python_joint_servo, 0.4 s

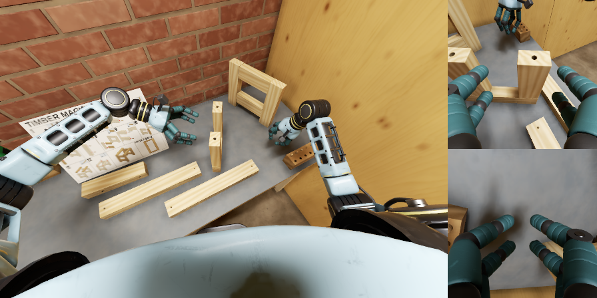R joints 9 25 0 102 36 -96 -35, 484 -294 881, 23 19 -95, 70 64 30, 18, tips 19 -17 131, 19 17 131, -19 17 131, -19 -17 131. L joints 57 49 -66 95 123 -61 19, 467 56 1028, -11 -85 -51, -99 13 0, 80, tips 19 48 132, 19 -47 131, -19 -47 132, -19 47 131. Torso joints 765. Base. Camera 122 -9 1449, 51 -7 -86, -13 -99 0
right.servo_j([0.157, 0.432, 0.005, 1.784, 0.628, -1.668, -0.611])
right.gripper.move(0.018)
right.move_thumb(0.019, -0.017, 0.131)
right.move_index(0.019, 0.017, 0.131)
right.move_middle(-0.019, 0.017, 0.131)
right.move_ring(-0.019, -0.017, 0.131)
left.servo_j([0.991, 0.850, -1.149, 1.653, 2.151, -1.067, 0.327])
left.gripper.move(0.080)
left.move_thumb(0.019, 0.048, 0.132)
left.move_index(0.019, -0.047, 0.131)
left.move_middle(-0.019, -0.047, 0.132)
left.move_ring(-0.019, 0.047, 0.131)
torso.move(0.765)
base.move(0.000, 0.000, 0.000)

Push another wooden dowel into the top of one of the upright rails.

right.servo_j([-0.033, 0.584, 0.002, 1.996, 0.509, -1.573, -0.730])
right.move_thumb(0.018, -0.017, 0.131)
left.servo_j([0.991, 0.875, -1.151, 1.647, 2.144, -1.088, 0.325])
left.gripper.move(0.084)
left.move_thumb(0.019, 0.050, 0.131)
left.move_index(0.019, -0.050, 0.131)
left.move_middle(-0.019, -0.050, 0.132)
left.move_ring(-0.019, 0.050, 0.131)
